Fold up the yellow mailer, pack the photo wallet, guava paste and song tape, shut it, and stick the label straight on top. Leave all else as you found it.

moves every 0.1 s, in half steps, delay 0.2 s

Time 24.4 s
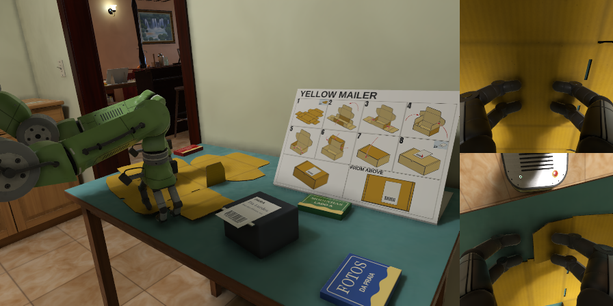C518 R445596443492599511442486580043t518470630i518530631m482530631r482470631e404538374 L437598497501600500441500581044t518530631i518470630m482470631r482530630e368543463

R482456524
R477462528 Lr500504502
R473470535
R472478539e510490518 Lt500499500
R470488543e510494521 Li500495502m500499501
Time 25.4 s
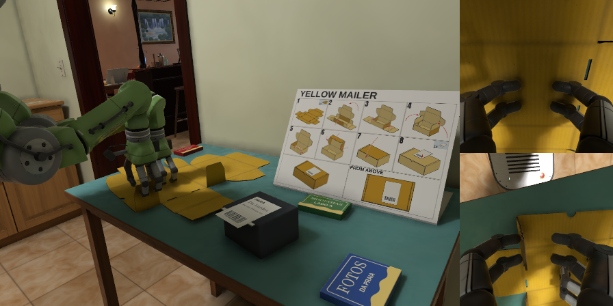C518 R432589461492599511442487580043t518471631i518530631m482530631r482470631e408536383 L437598497501600500441500581044t518530631i518470630m482469631r482530630e368543463

R484538521
R490534512
R495520504t500499500 Lm500500501
R498504499
R502488494 Lt500501500
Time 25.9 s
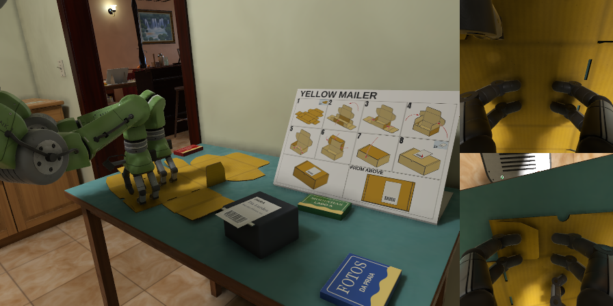C518 R429596465492599511442486580043t518471630i518530631m482530631r482470630e409538386 L437598497501600500441500581044t518530631i518470630m482469631r482530630e368543463

R509470487 Lr500504502
R518458476
R522458466
R528464461
R529466459
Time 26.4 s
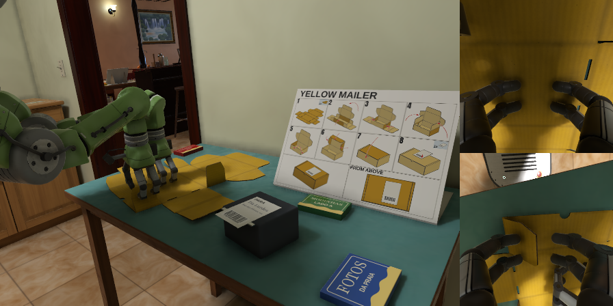C518 R432588461492599512442486580043t518470631i518530631m482530631r482470631e408536383 L437598497501600500441500581044t518530630i518470630m482470631r482530630e368543463

R528456461
R528448464
R547464461 Li500495503
R569486456
R586504456 Lm500500501
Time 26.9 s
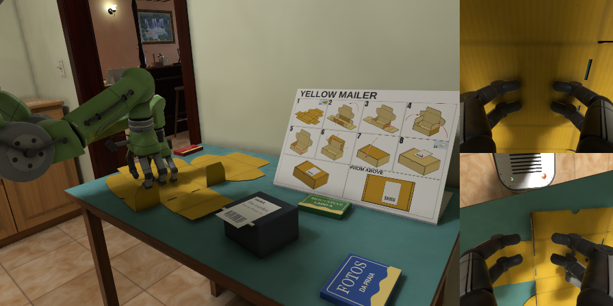C518 R442578450492599512442485580043t518470631i518530631m482530631r482470631e407532379 L437598497501600500441500581044t518530630i518470630m482470631r482530630e368543463

R595514457
R598522459
R592524464
R570520474
R545512482
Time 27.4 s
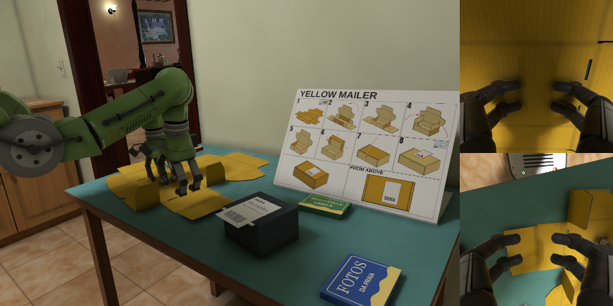C518 R466582439491599512442485580043t518470631i518530631m482530631r482470631e414532382 L437598497501600500441501581044t518530631i518470631m482470631r482530630e368543463

R523506491
hold
hold
Lm500501500r500504503
hold
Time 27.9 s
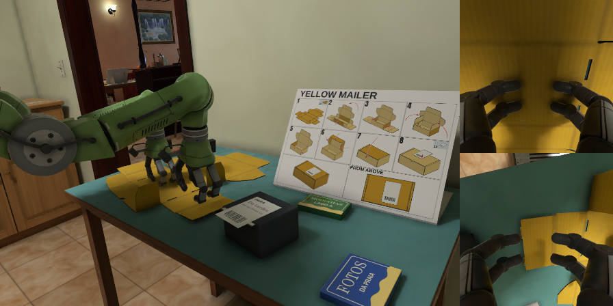C518 R473583436492599511442486580043t518470631i518530631m482530631r482470631e417532384 L437598497501600500441501581044t518530631i518470631m482470631r482530630e368543463

hold
hold
R499500502
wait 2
R497498501
hold
R505506503 Lm500499500
R516516505
R527534510500498500500
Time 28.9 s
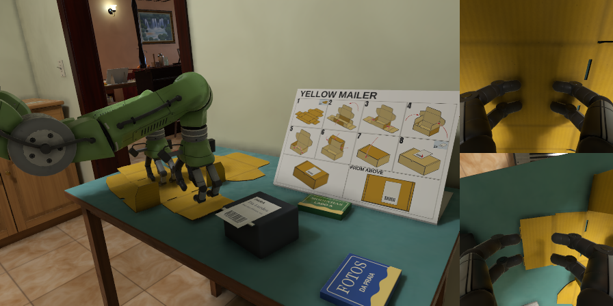C518 R474585437492599511442486580043t518470631i518530631m482530631r482470631e417532384 L437598497501600500441500581045t518530631i518470631m482470631r482530631e368543463

R539554513500496500500 Lr500504502
R530556517
R505544518
R491528513
R493510507 Lm500501500
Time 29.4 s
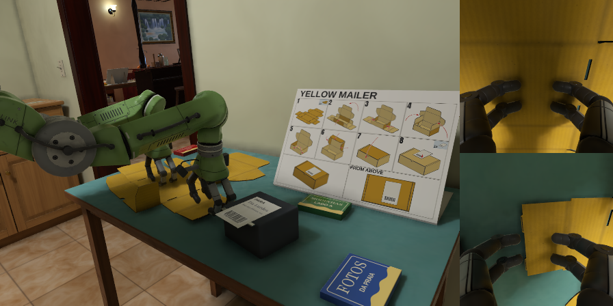C518 R480596440491599511440486579043t518470631i518530631m482530631r482470631e423535388 L437598497501600500441500581044t518530631i518470631m482470631r482530630e368543463

R495498504501500498500
R495490504 Lm500501500r500503502
R497482505r500502499 Lm500499500
R494474506 Lm500499500
R490462512
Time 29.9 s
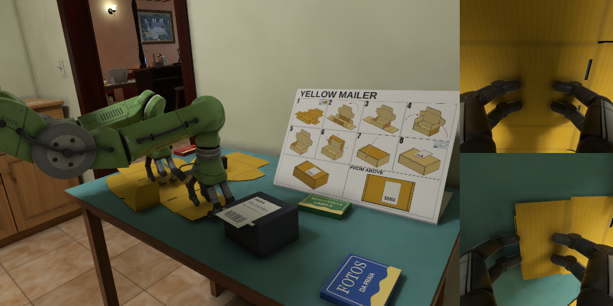C518 R479596441492599511440486579045t518469631i518530631m482530631r482468631e422535388 L437598497501600500441500581044t518530631i518470631m482470631r482530630e368543463

R485450519t500502499r500503499
R477442528t500503499
R468436539r500504499e499472513 Le498504499
R461444549t500504500
R460460550
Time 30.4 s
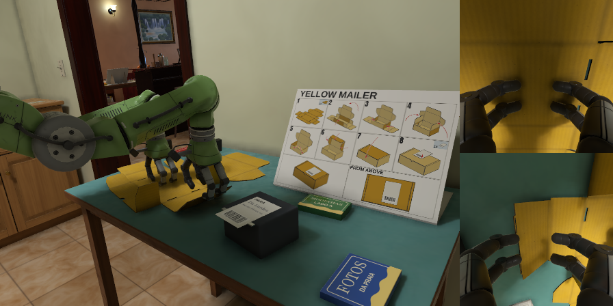C518 R474581448492599511440486579045t518469630i518530631m482530631r482469630e422531390 L437598497501600500441500581044t518530631i518470631m482470631r482530631e368543463

R460476550r500503500 Li500494502
R461488549
R466498542r500501500
R475506531 Lm500501500r500503503
R490522512t500500499r500499500 Lt500499500i500495503
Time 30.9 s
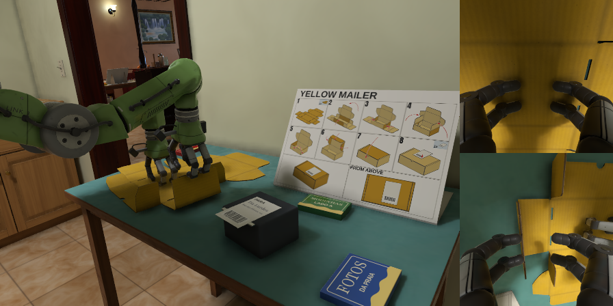C518 R465576460492599511440487579042t518471631i518530631m482530631r482472630e421529395 L437598497501600500441500581045t518530630i518470630m482469630r482530630e368543463

R508542488
R518554471r500498501
R522554469
R518554476
R510556485t500500501
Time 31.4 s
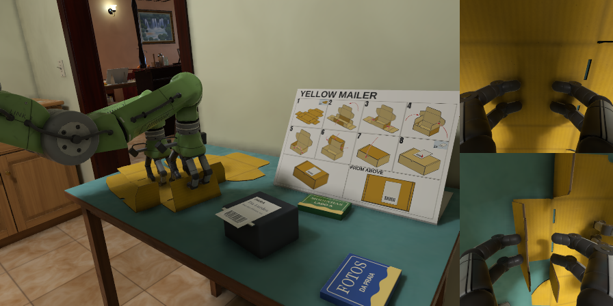C518 R467587457491599511440486579043t518471630i518530631m482530631r482470631e421533393 L437598497501600500441500581044t518530630i518469630m482470630r482530631e368543463

R503548492
R498530499t500500501
R498512503r500500499
R496500502 Lr500504502
R495488504
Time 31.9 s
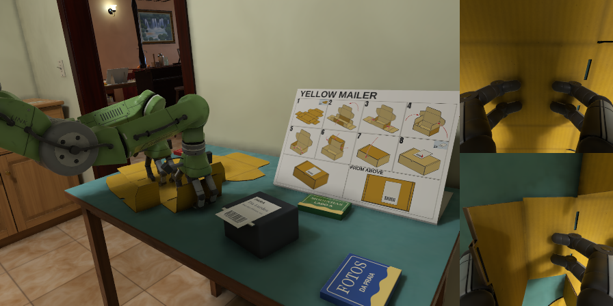C518 R469597455491599511440486579043t518470631i518530631m482530631r482470631e421536392 L437598497501600500441500581044t518530630i518470630m482470630r482530631e368543463

R494474506 Li500496503
R492460509
R487454516r500501500
R482450524t500501499
R475450531r500502500 Li500495503
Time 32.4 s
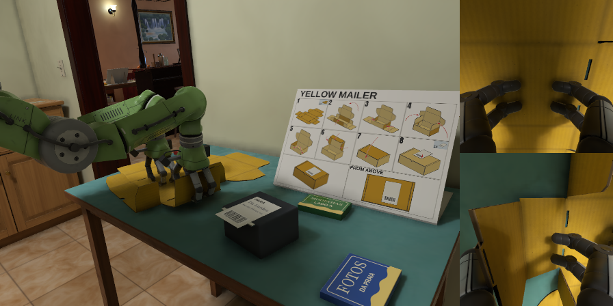C518 R467590457492599511440486579045t518469631i518530631m482530631r482469630e421534393 L437598497501600500441500581043t518530630i518470630m482470630r482530631e368543463

R469456540
R465464544
R463476545t500503499r500503500
R465488544 Lr500503502
R483496520
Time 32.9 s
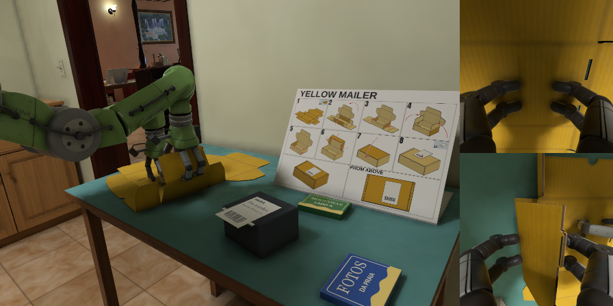C518 R460579467492599511440486579045t518469630i518530631m482530631r482470630e421531398 L437598497501600500441500581043t518530630i518470630m482470630r482530631e368543463

R513502484t500502500
R532510459 Li500495503
R537518450e502500475 Lt500501500e498504499
R534502455t500499500r500500501
R526468464r500499500 Lr500503503
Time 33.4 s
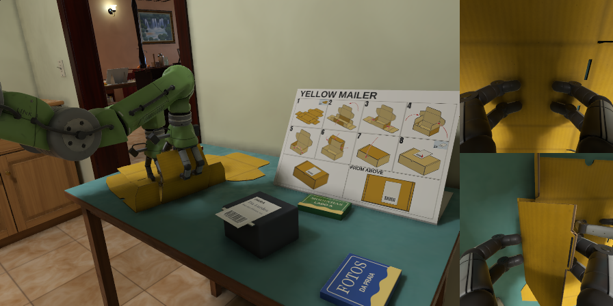C518 R464581461491599511440486579042t518472630i518530631m482530631r482471631e421531396 L437598497501600500441500581044t518530630i518470630m482470630r482530630e368543463

R517436478t500499501
R507416490
R501420498
R499442502
R499466502
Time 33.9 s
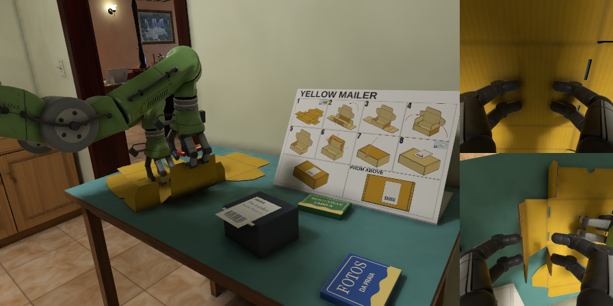C518 R467565457492599512440486579043t518470631i518530631m482530631r482470631e422524394 L437598497501600500441500581045t518530630i518470631m482470630r482530631e368543463

hold
R498496499 Li500496503
hold
hold
R490504512498500499500 L497494498
R477510528495500497500 L496474500r500504502
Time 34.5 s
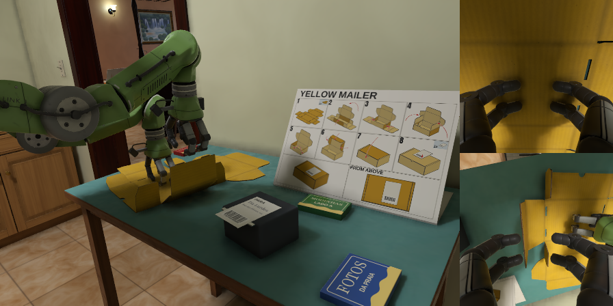C518 R467561457492599511440486579043t518470631i518530631m482530631r482470631e423521395 L437598497501600500441500581045t518530630i518470631m482470630r482530631e368543463

R460518548493500493500 L498442511498500499500i500499500r500502500
R444524564491500492500 L500422529495498497500i500503498r500498498
R438532570491500492500 L503444562490498493500r500497498
R445544567491500492500 L507476593486498489500i500503498
R459562549493500496500 L507500607488498490500
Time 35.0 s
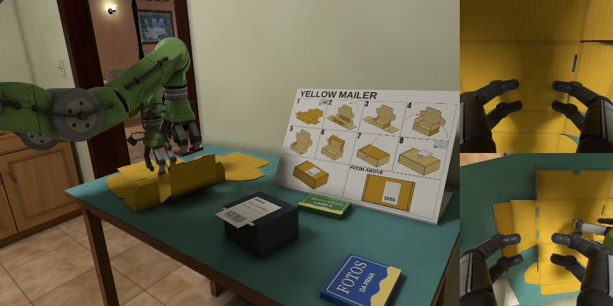C518 R456567471497600504440495580043t518470631i518530631m482530631r482470631e421523404 L437585504503600496441505580046t518530630i518468632m482470630r482531631e371539468

R476578530497500498500 L503510606492498495500
R489586510e494528501 L499516604
R496584500 L496522598501500498500e524464563
R499578494503500499500 L496538569e514470545
R500570496 L501548536
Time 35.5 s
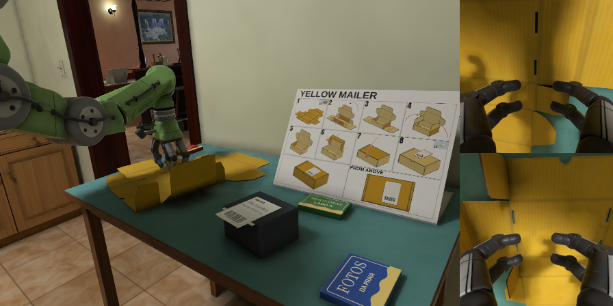C518 R450585479500600499439501580043t518470631i518530631m482530631r482470631e419530408 L439588530507599488440514579044t518530630i518470630m482470630r482530631e378531486

R499554494 L512538496
R499532497 L524512470
R500516496 L523484465
Ri500501501m500501501 L519462474
Rr500499501 L519458474t500499500
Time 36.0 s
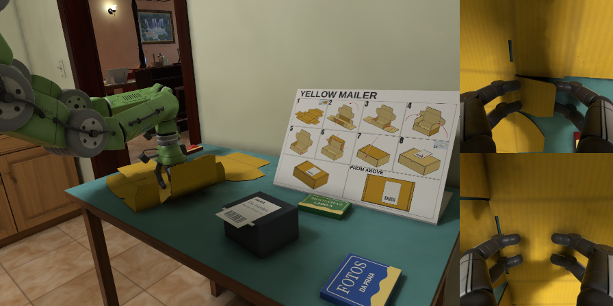C518 R450598479500600500439500580043t518470630i518529630m482529630r482471630e419534408 L442595533508599489440514579045t518531631i518470630m482470630r482530631e380530487

R499512494m500501501 L523462472
L527470465
Rt500499501i500501502 L529478462
Rm500502502r500499502 L530488457
Ri500502502 L530498457r500499499
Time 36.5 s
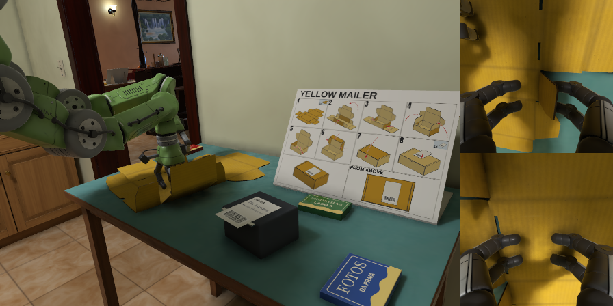C518 R450598479500600500440500580043t518470630i518529630m482529630r482471630e419534408 L448586526508599489440514579044t518530631i518470630m482470630r482531631e383529483

L532510459
Rr500498502 L529520462
L524528466
Rm500503502 L521536471
Ri500503502 L516538479t500499500r500500501
